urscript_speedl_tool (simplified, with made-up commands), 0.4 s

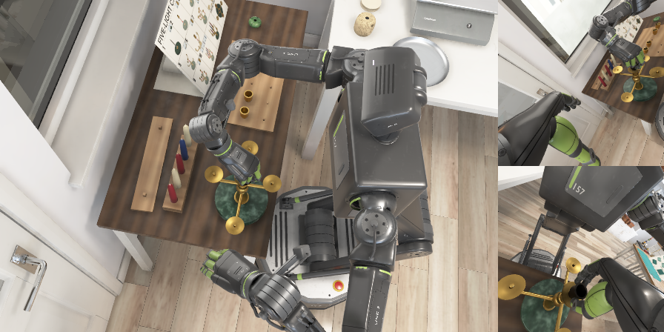R 44 1218 524, 0 100 0, 91 0 -42, 26, tips 15 26 125, 24 67 126, 6 67 126, -10 41 66, -22 40 59. L 22 1049 208, 0 100 0, 76 0 -65, 96, tips 15 12 123, 21 -106 124, 4 -106 125, -13 -107 122, -28 -104 102. Base. Camera 1448, 4 91 41, 100 -5 0

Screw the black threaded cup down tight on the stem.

right: speedl(in_tool([0.001, 0.003, 0.001, 0.01, -0.01, 1.58]), a=5)
right: rq_move(234)
right: set_thumb([0.005, 0.038, -0.017])
right: set_index([-0.005, -0.009, -0.008])
right: set_middle([0.000, -0.009, -0.010])
right: set_ring([0.000, 0.000, -0.008])
right: set_little([0.002, 0.000, -0.007])
left: speedl(in_tool([0.001, 0.000, 0.000, 0.00, 0.00, 0.00]), a=5)
left: rq_move(0)
left: set_thumb([0.000, 0.000, 0.000])
left: set_index([0.000, 0.000, 0.000])
left: set_middle([0.000, 0.000, 0.000])
left: set_ring([0.000, 0.000, 0.000])
left: set_little([0.000, 0.000, 0.000])
set_base([0.000, 0.000, 0.000])
